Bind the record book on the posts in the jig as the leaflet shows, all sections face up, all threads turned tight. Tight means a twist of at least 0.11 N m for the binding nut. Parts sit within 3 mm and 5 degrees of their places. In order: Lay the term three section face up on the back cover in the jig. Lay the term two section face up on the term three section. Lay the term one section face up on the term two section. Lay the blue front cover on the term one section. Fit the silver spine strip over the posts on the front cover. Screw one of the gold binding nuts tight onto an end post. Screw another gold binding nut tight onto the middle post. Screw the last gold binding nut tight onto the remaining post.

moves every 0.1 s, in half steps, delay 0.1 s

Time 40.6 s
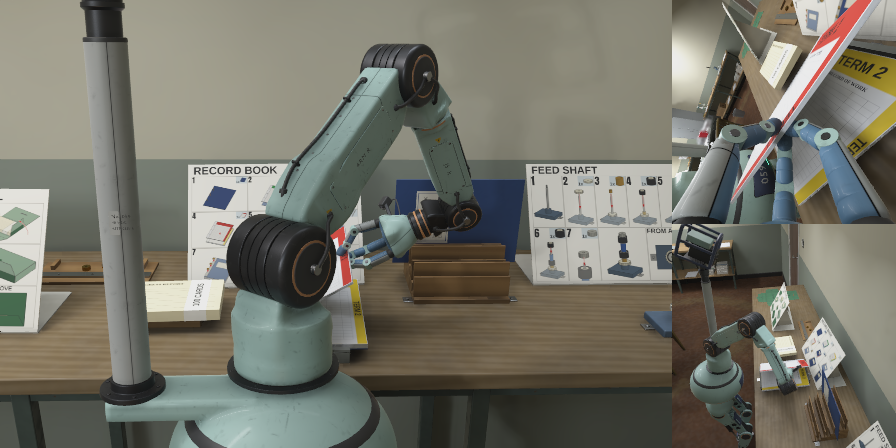C520 R506634564410543498543590502000t500489646i505504646m495504645e528536528

R508520501
R511518501
R514516501
R517518501
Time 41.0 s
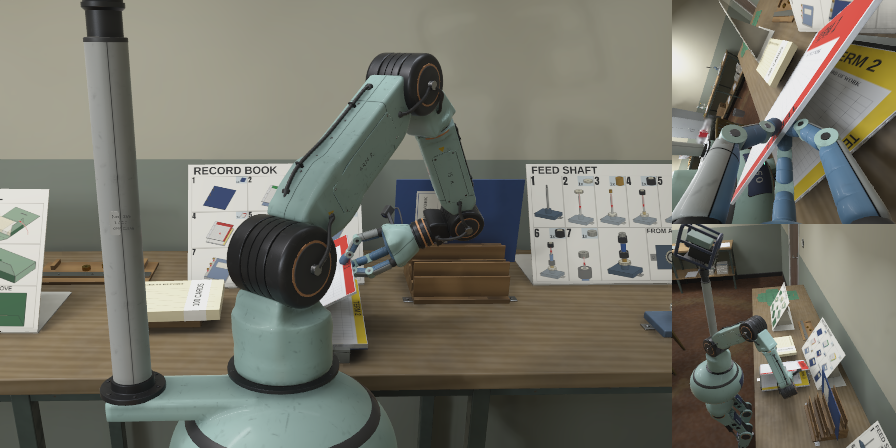C520 R508638564409542498542591502000t500489646i505504646m495504645e530540529

R516522500
R514526501
R513532500
R510536499
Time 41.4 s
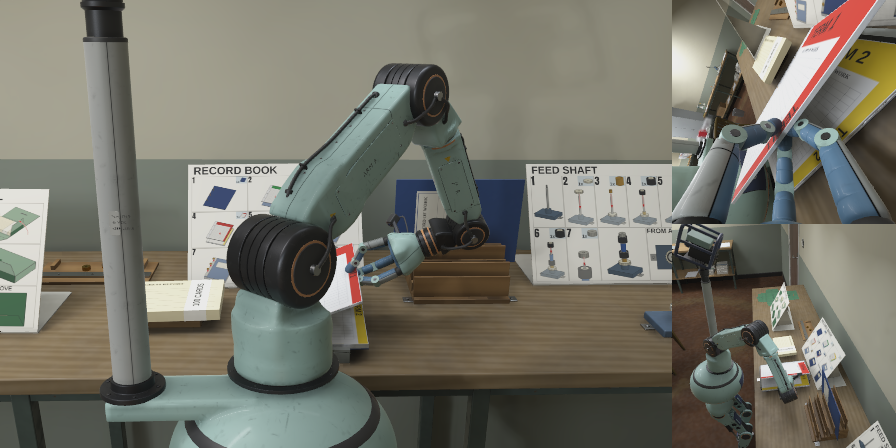C520 R511643565409542498542591502000t500489646i505504646m495504645e533544531

R508538501
R506536500
R503534500t500527482
R500532500
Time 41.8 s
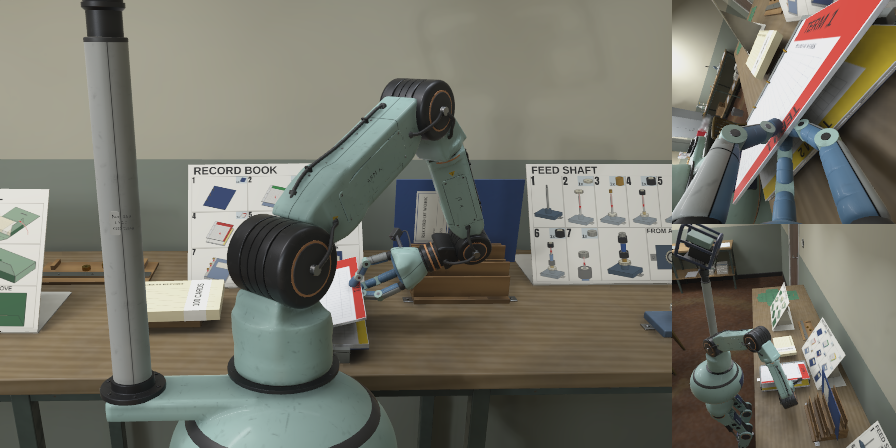C520 R513651564409542498542591502000t500490646i504505646m495505645e536551533

R497528500
R494516500
hold
hold
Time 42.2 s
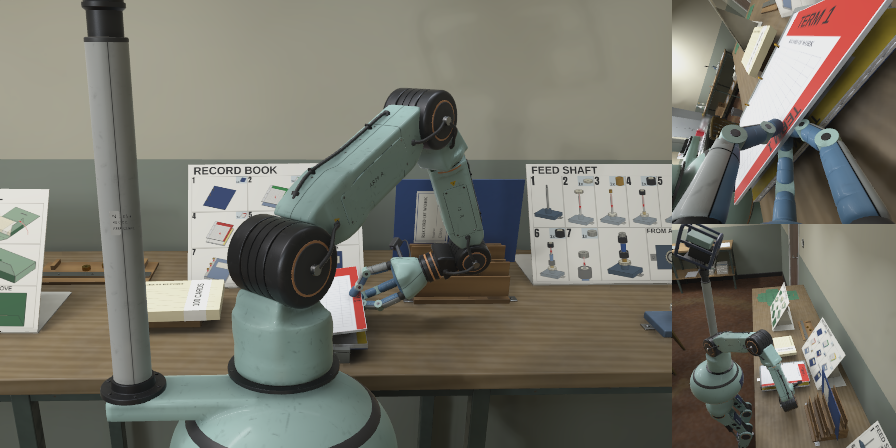C520 R513656565409542498542591502000t500490645i504505646m495505646e538555534

R497500500t500520488i475483479m524484480
R500500500t500507496i491494494m509494494
Rt500499500i501500500m499500500
R503500500t500497500i502501500m498501500
R516502500t500495500i504502499m496502499
R530504501502500499500t500483500i516507499m486506500
R537490500503498497500i519507499m483507500
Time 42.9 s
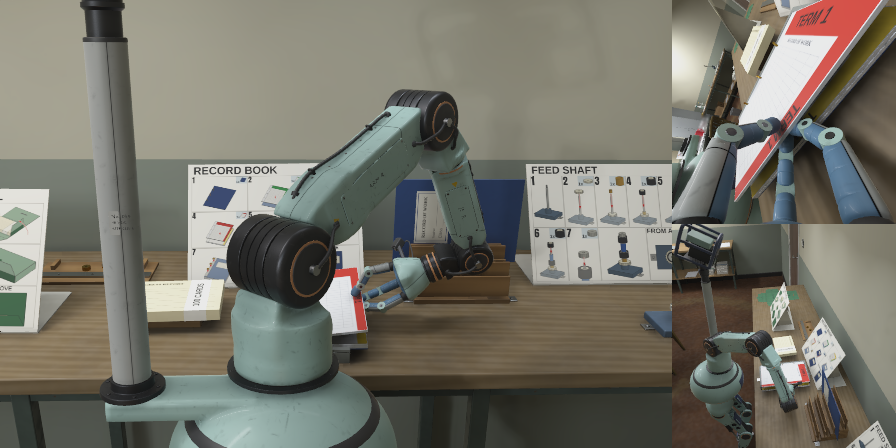C520 R515657565409542498542591502009t500486646i508508647m491508646e538556534

R535472501505496496500t500491501i518506499m483506500
R531458505509488489500m490503500
R529452509515482484500i501500500m499500500
R529446515519478482500t500501500i497498501
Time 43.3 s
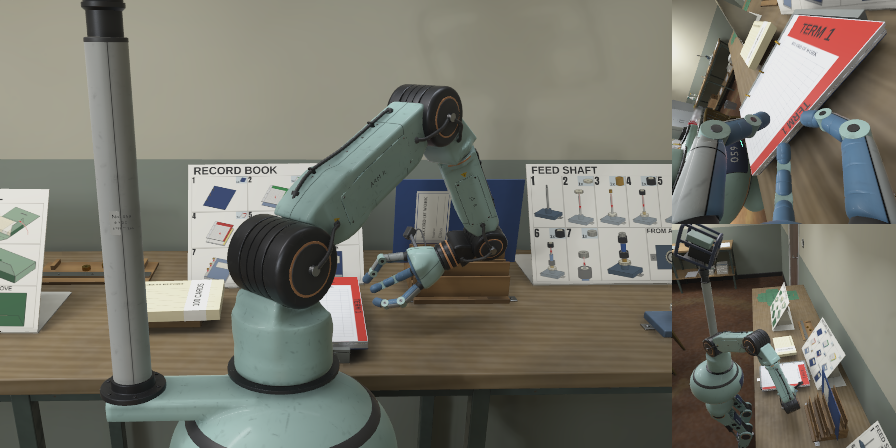C520 R523650566412548495547588510042t500473647i527515646m474515646e539553532

R531444521519476482500i496498501m503498500
R532446525519476482500m502499500
R532448528520476480500
R533450530520476480500i499500500
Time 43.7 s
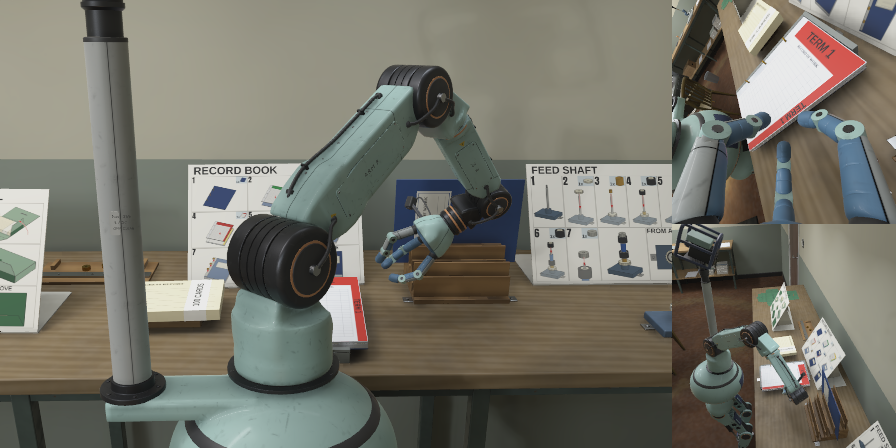C520 R530639570421560489555578531037t500474647i523513647m477513646e535545530

R536450533520476480500
R537450534520476480500
R534450534519476479500
R533452532519476479500
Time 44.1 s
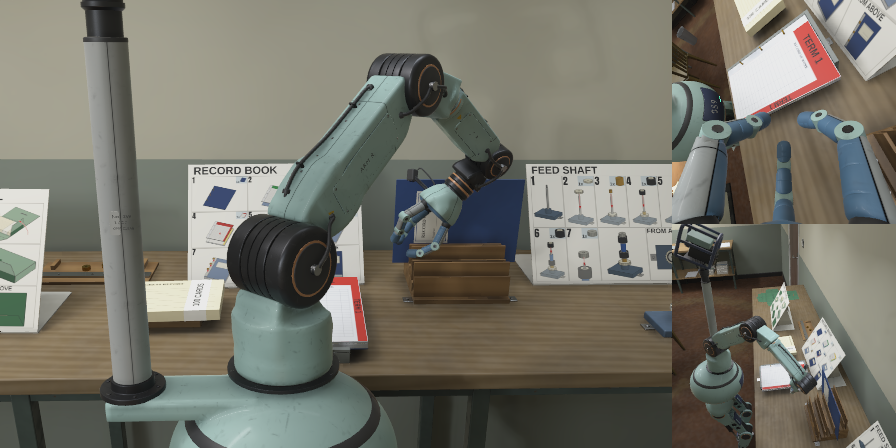C520 R538629577433573486558563552036t500474647i523513646m477513646e531540529

R534450534520476480500
R533452532520478480500
R533454532520478480500
R533452532520476480500
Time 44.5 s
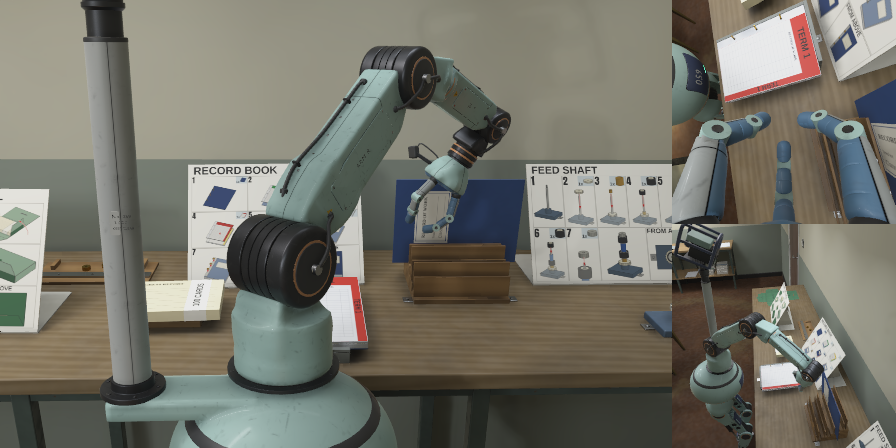C520 R546618585447584487555545570036t500474647i523513646m477513646e527537529

R533450532520476480500
R532454531520478480500
R533454532519478479500
R531456534519476479500
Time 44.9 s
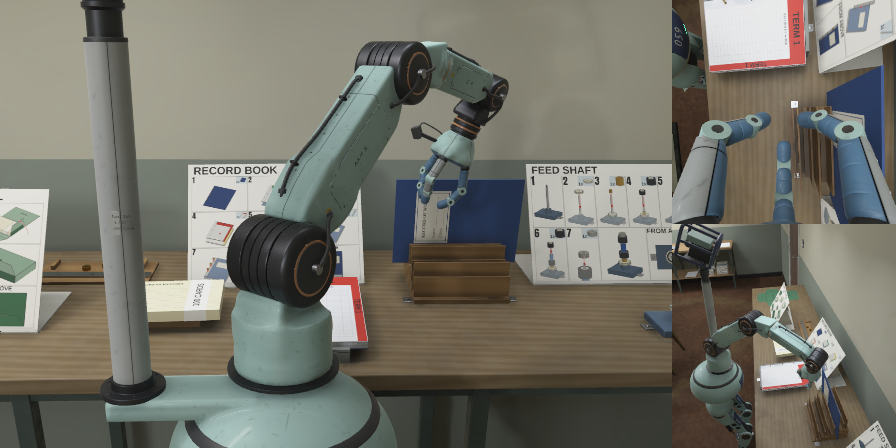C520 R553608592462592492546526585036t500474647i523513646m477513646e525535529

R531458537520476480500
R534462537520478480500
R535466538519478479500
R534470540519476479500
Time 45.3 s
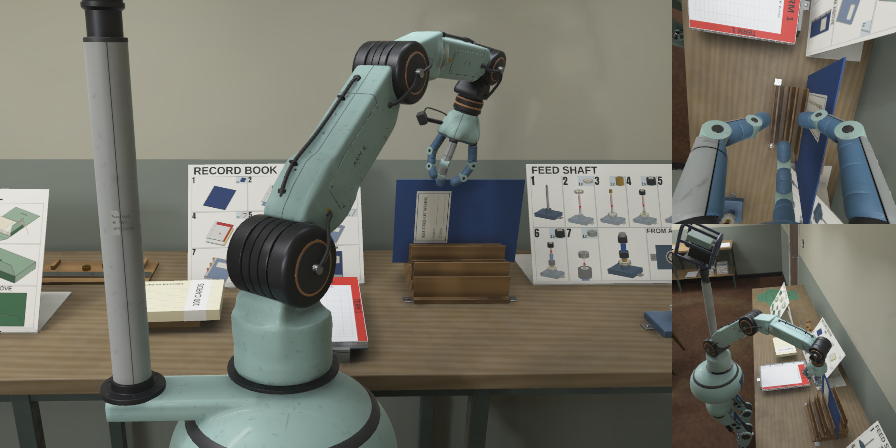C520 R561599600477597501532507594036t500474647i523513646m477513646e524535529

R533476542520476480500
R535482544520476480500
R532490541520476480500
R524496535519476482500
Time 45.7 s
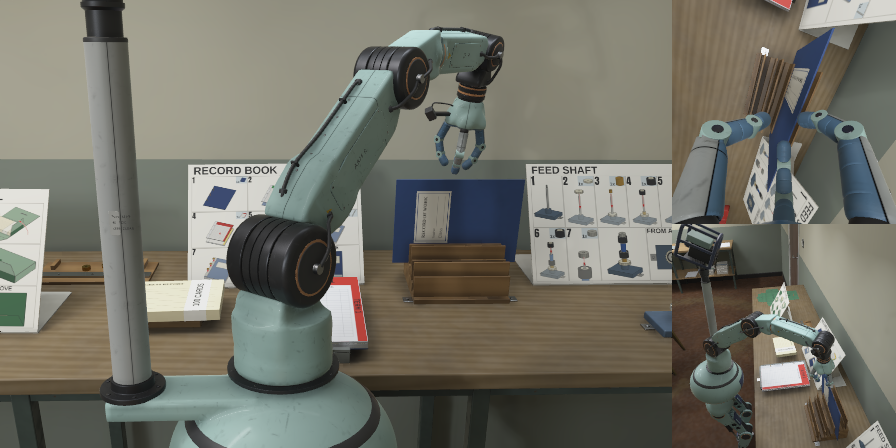C520 R569595610490599512514489598036t500474647i523513646m477513646e525537531

R519502526514478483500
R511504517512484487500
R506504508508490491500
R501502502503494495500
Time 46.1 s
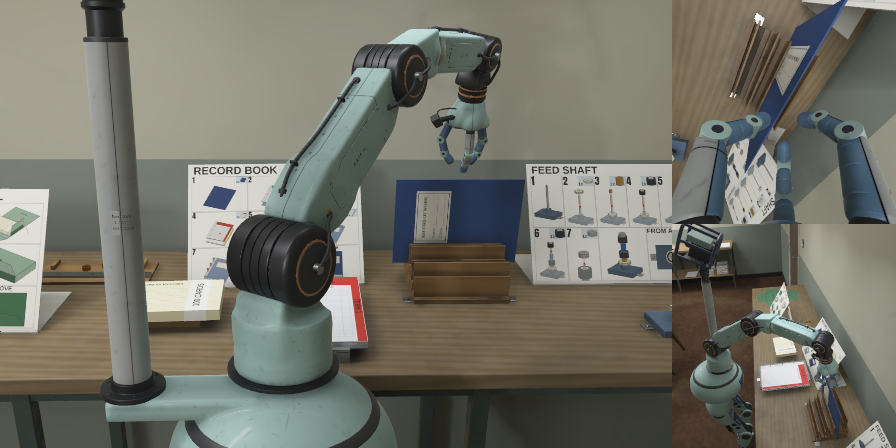C520 R572595615498598521498479598036t500474647i523513646m477513646e524536531

R500502500
hold
hold
hold
R502518509503500500500t500505500i496498500m504498500
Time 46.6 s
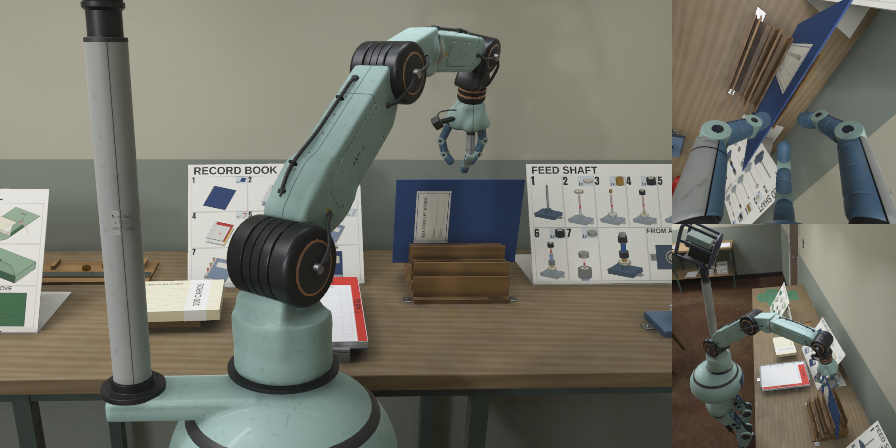C520 R573595615499598522496478597036t500474647i523513646m477513646e523535530

R504536517506502500500
R504544515t500505500i496498500
R504542507t500505500i496497500m504498500
R500536503t500505500i496497500m504498500
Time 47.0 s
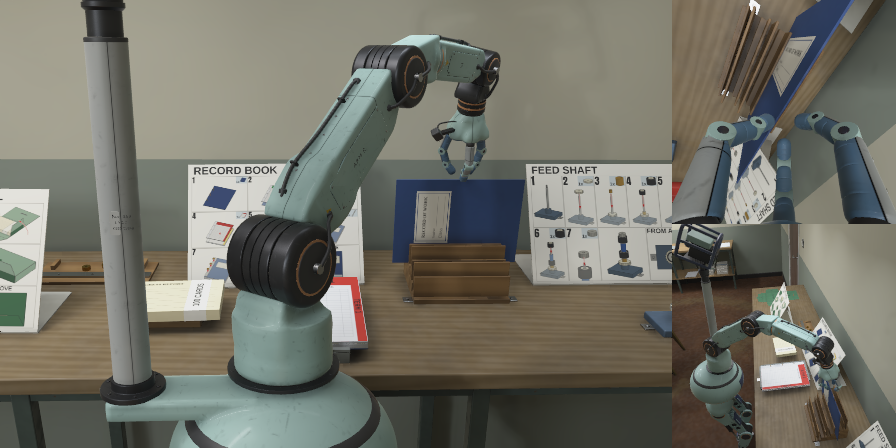C520 R573603618499597524497476597027t500479647i519511647m481511646e524537531

R498532501t500505500i496497500m504498500
R500520500t500505500i496498500m504498500
Rt500505500i496498500m504498500
Rt500505500i495498500m504498500
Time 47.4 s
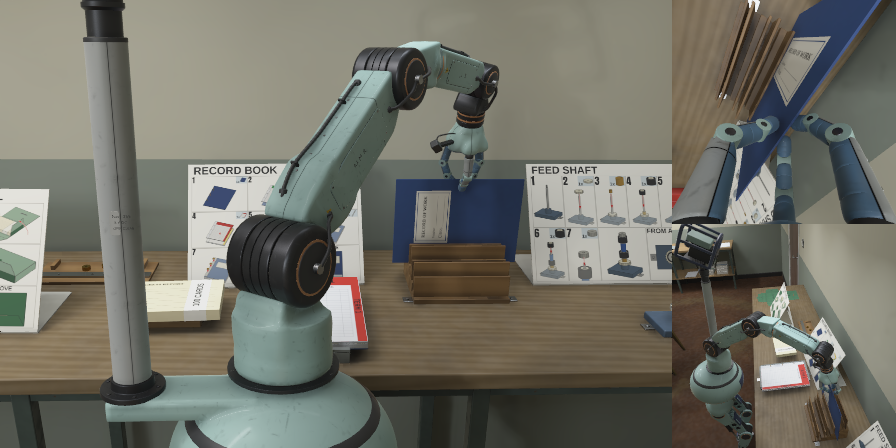C520 R573608618499597524497476597016t500486647i514508647m485509646e524538532

Rt500505500i495497500m504497500
Rt500505500i495497500m504497500
Rt500501500i495497500m504497500
Rt500500499i495496499m505497499
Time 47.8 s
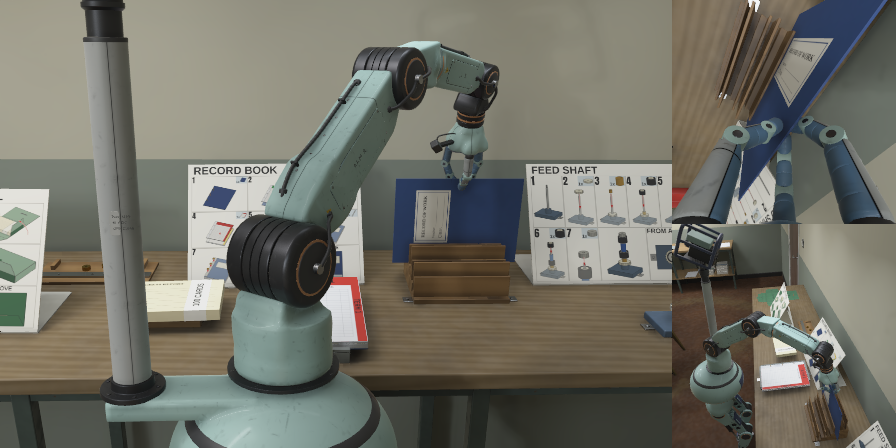C520 R573608618499597524497476597007t500490647i510506647m489507647e524538532

Ri494496499m505496499
Rm505497499
Rm505497500
Rt500512494i486491490m513492491
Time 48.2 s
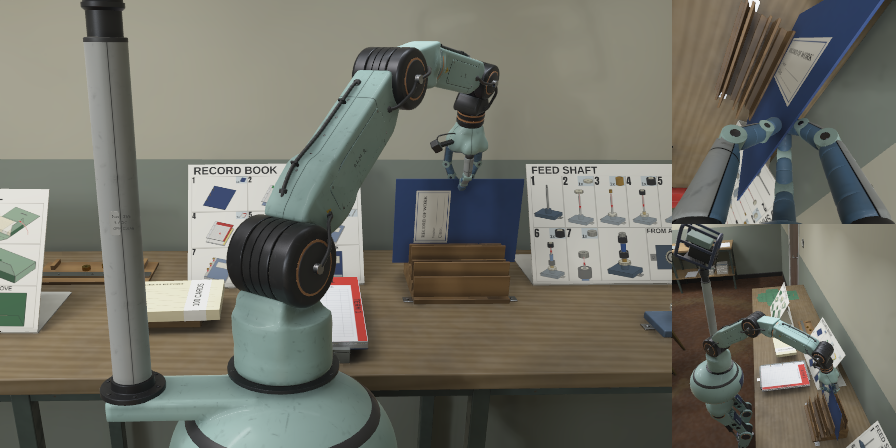C520 R573608618499597524497476597003t500488647i506504648m492505647e524538532

R500496500t500522487i474485478m524486479
R499476498t500529481i467480467m532481468
R500450497t500527481i468481468m531482470
R499426496
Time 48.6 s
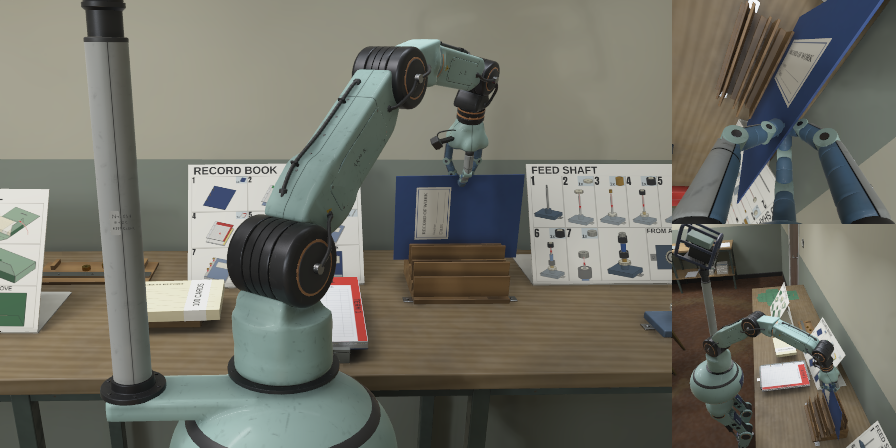C520 R573605618499597524497476597000t500491646i505503646m495504646e524537531

R499416496498502501500t500526482i468481469
R496428493494508502500
R494454490490516506500
R486476480483522511500
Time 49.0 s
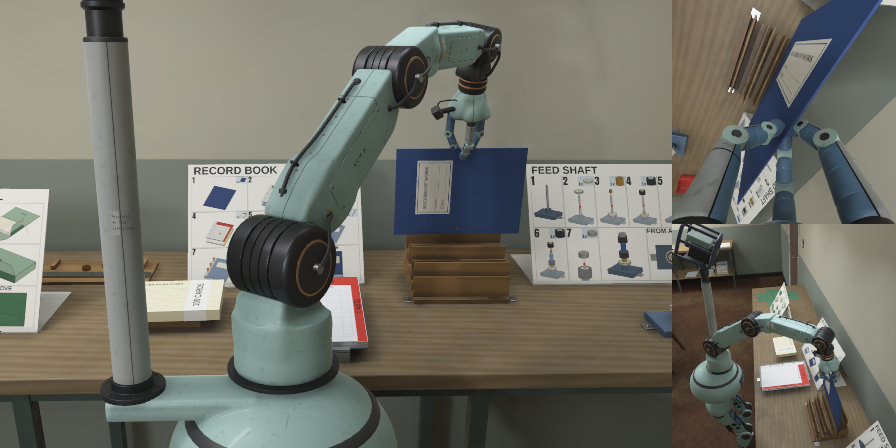C520 R573589616499598522501478598000t500492645i505504646m495504646e524537531

R480494470480526514500
R473504462479528515500
R469510458477526517500
R467516458477526519500
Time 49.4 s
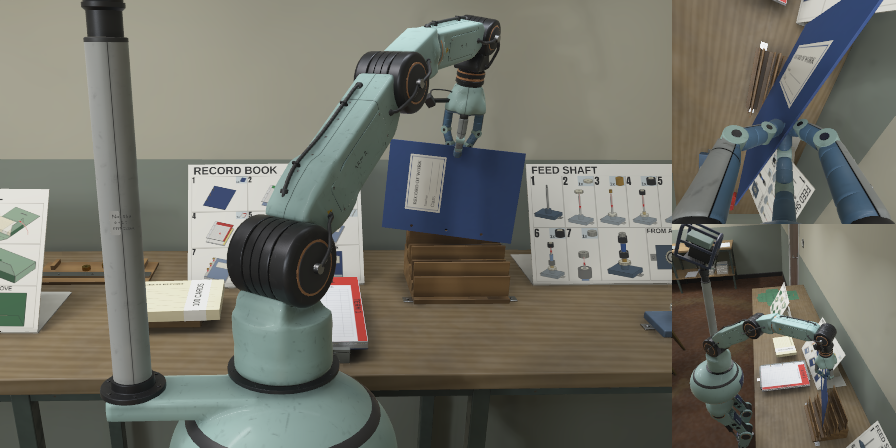C520 R568588609492599508522493597000t500491645i504504646m495504646e525540533

R467520458477526519500
R466522460479524518500
R466524463479524518500
R467526465477526519500
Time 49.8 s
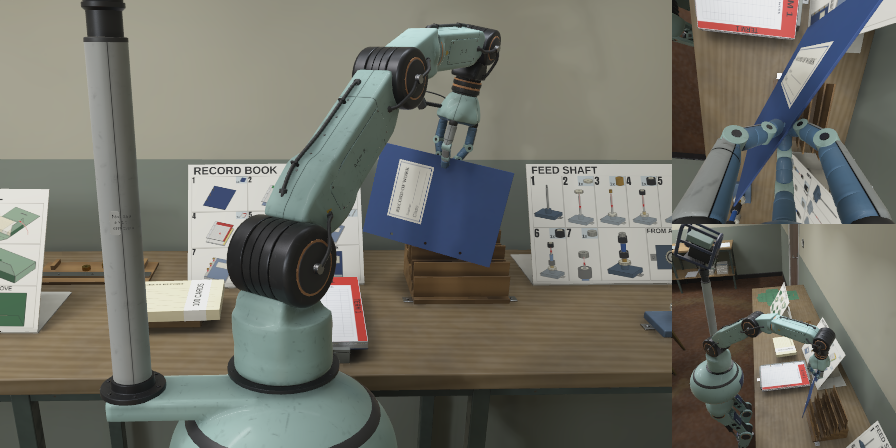C520 R560593600479598495540513591000t500491645i504504646m495504646e524538532

R469528466478526521500
R469528466478524521500
R469528466478524521500
R469528466478524521500
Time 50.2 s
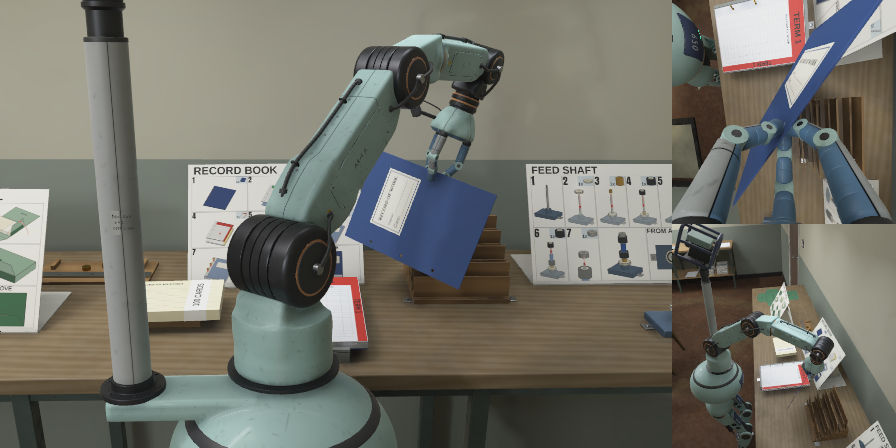C520 R553598592464592485552534578000t500491646i504504646m495504646e525537531

R469530466478524521500
R470530468480524520500
R469532466480526520500m530482471
R469534466480526522500
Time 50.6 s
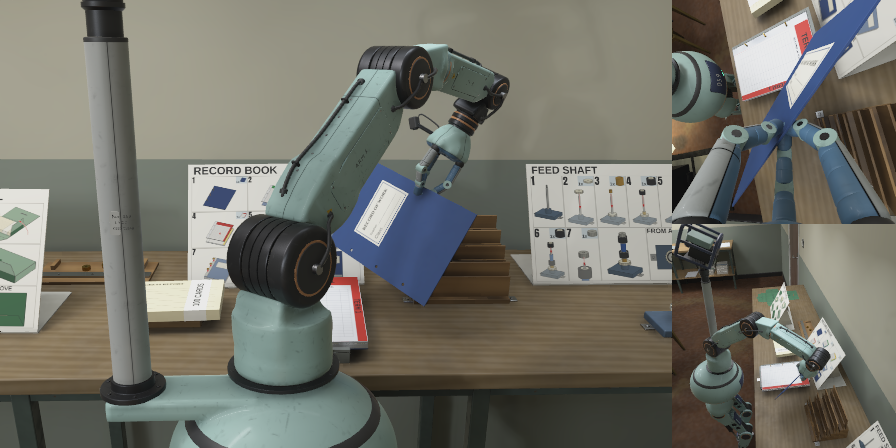C520 R546605585447583480559553561000t500491646i504504646m495504646e526537530

R469534466481524524500
R470536468483524523500
R470540468481524521500
R470544468481526521500
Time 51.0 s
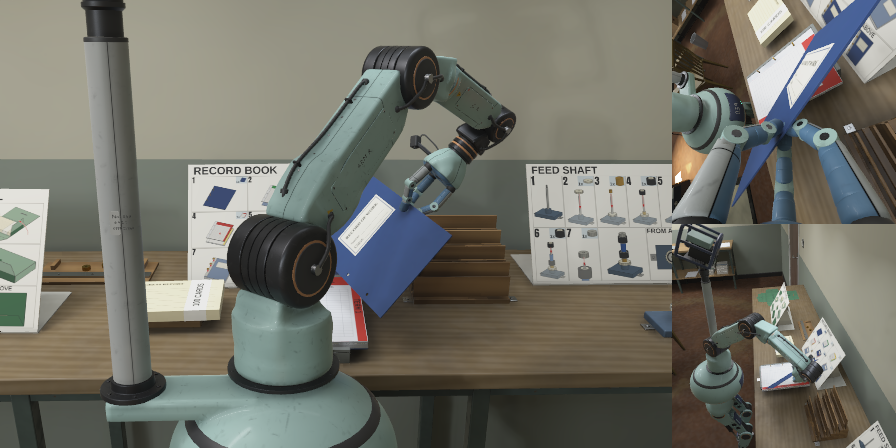C520 R538612577431570480559570541000t500491646i504504646m495504646e528537528

R471546469483526523500
R473550471483526523500
R474554472483526523500
R475552474486524520500
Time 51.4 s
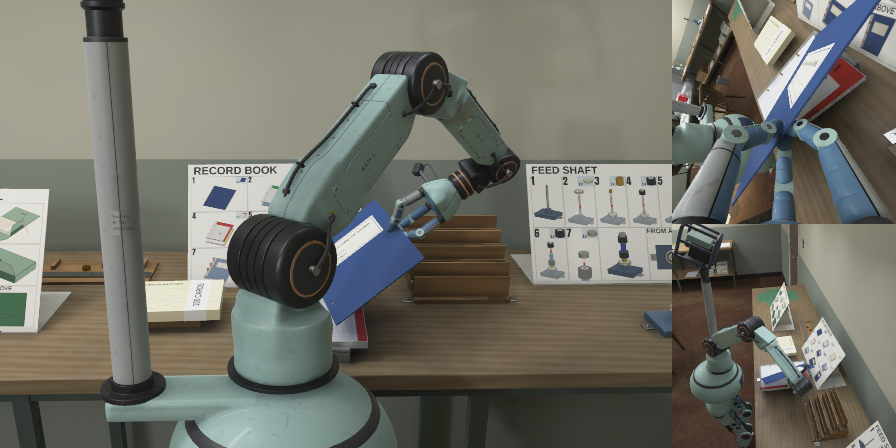C520 R531623570418555487552583519000t500491646i504504646m495504646e532539527

R478550477487522519500
R482540481489518515500
R487528488492512509500
R494512492
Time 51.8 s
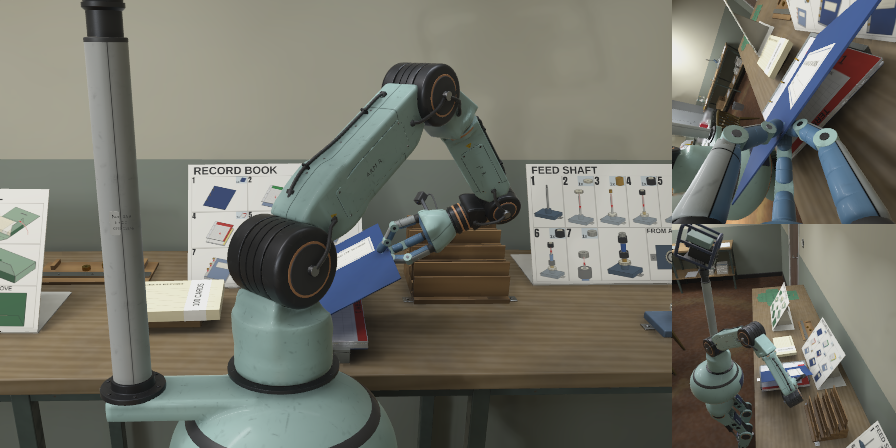C520 R526632566410544495544590503000t500491646i504504646m495504646e537544527

hold
R500500500500500500500
hold
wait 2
R479500497501502502500
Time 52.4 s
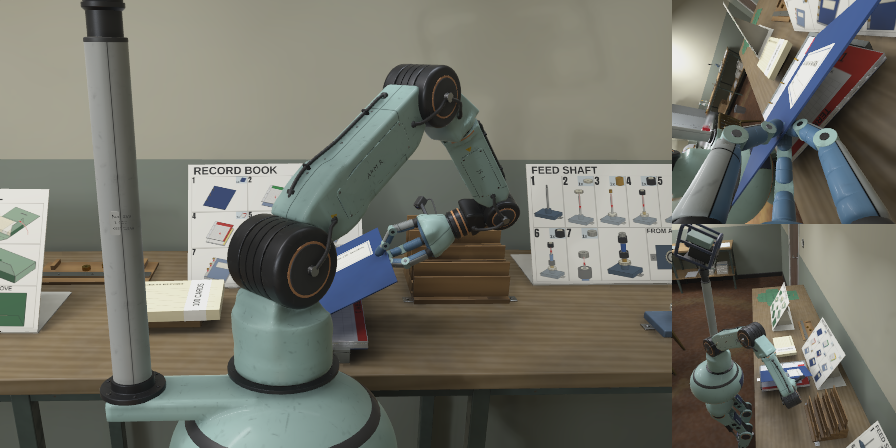C520 R526633566410543496543590502000t500491646i504504646m495504646e537544527

R458502497
R444502495501504502500
R441502498
R445502497500502500500
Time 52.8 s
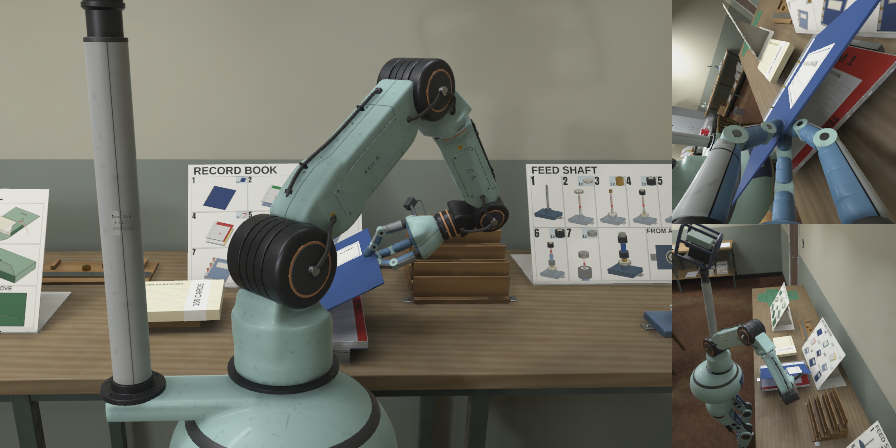C520 R518634565409542498542591502000t500491646i504504646m495504646e534541527

R451504497
R467512499
R486522499
R500524500
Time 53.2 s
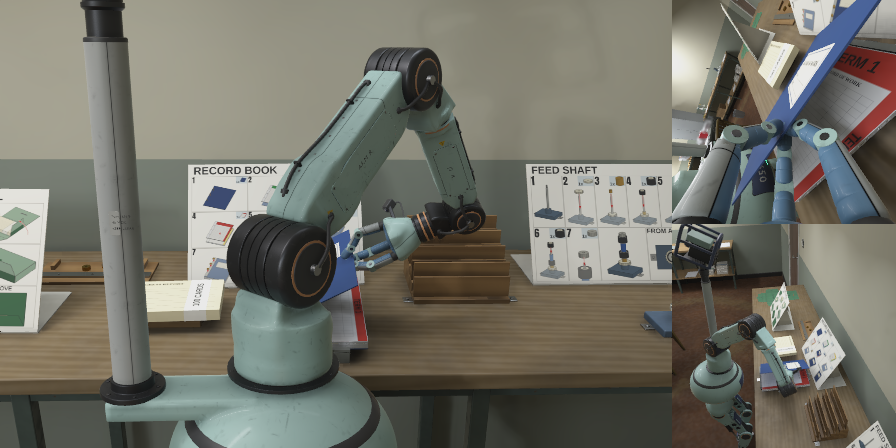C520 R508635564410543499543590502000t500491646i504504646m495504646e529538528

R507524499
R511520501
R514518501
R516520500
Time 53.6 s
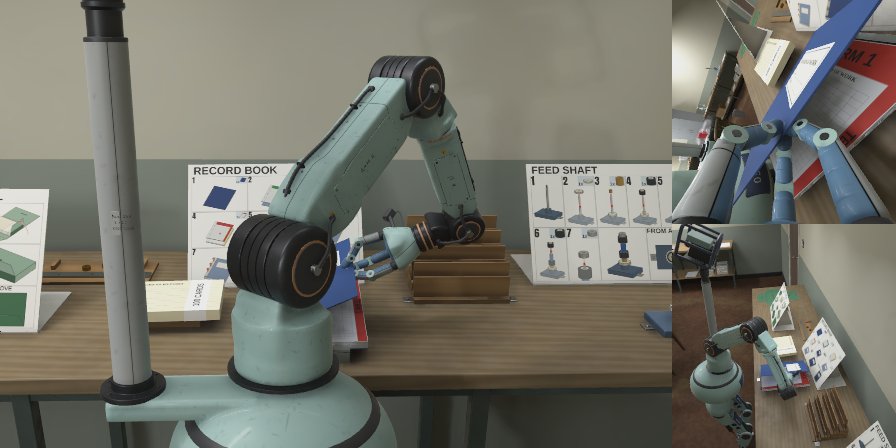C520 R509640564409542499542591502000t500491646i504503646m495503645e531542530

R516524500
R514528501
R511534501
R507538502
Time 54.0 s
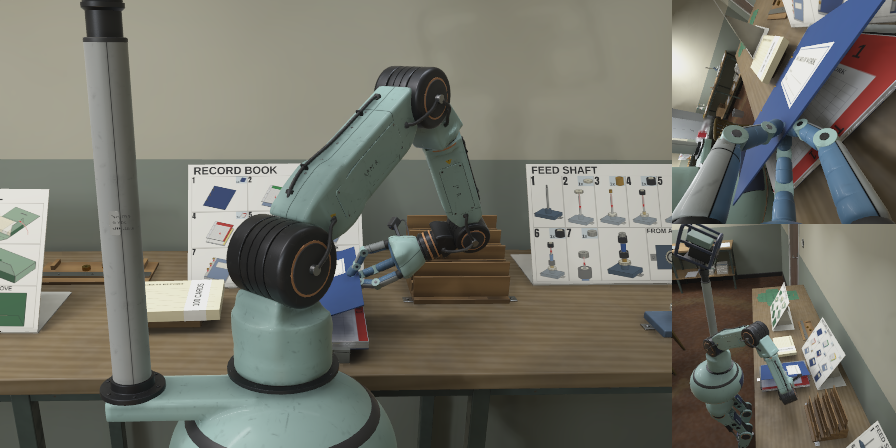C520 R512645565409542498542591502000t500491646i504504646m495503646e534546531

R504538502
R500534500
R499528498
R497516500
